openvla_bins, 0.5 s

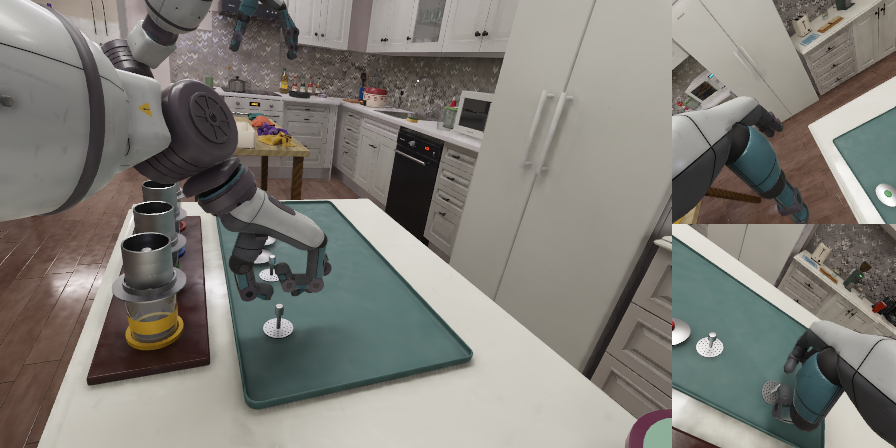R -75 102 498, -11 92 39, 93 -4 36, 10, tips 24 37 133, 26 80 135, 9 54 93. L -178 -436 893, -11 91 39, -92 6 -39, 119, tips 22 14 152, 30 -130 154, 6 -130 154. Camera 353, 11 -91 -39

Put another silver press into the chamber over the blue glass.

128 133 130 128 128 128 21 128 128 128 128 128 128 128 128 128 128 128 128 128 128 128 255 128 128 128 128 128 128 128 128 128
